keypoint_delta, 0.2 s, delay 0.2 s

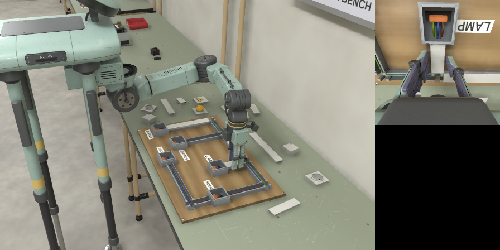R 171 833 1134, 0 100 0, -35 0 94, 39. Base. Camera 876, 0 52 86, 100 0 0

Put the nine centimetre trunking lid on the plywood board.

R503485511502500500498500499 B500500500
